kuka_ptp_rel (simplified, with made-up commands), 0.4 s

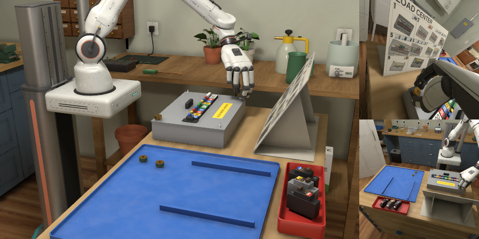R joints -29 27 103 -64 63 91, 630 166 94, -1 -1 -100, 64 -77 0, 30, tips 21 40 177, 34 91 178, 9 92 177, -14 57 92, -31 57 82. Torso joints 578. Base. Camera 950 -1406 599, -32 87 -36, 94 34 -2

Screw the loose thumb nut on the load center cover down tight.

PTP_REL {A1 7.71, A2 -8.35, A3 12.52, A4 4.59, A5 -36.27, A6 -21.57}
GRIP(26.8)
SET_thumb({thumb_x 0.4, thumb_y 3.0, thumb_z 0.0})
SET_index({index_x 0.0, index_y -1.3, index_z 0.1})
SET_middle({middle_x 0.0, middle_y -1.3, middle_z 0.0})
SET_ring({ring_x 0.0, ring_y 0.3, ring_z 1.8})
SET_little({little_x 1.0, little_y -0.9, little_z 1.0})
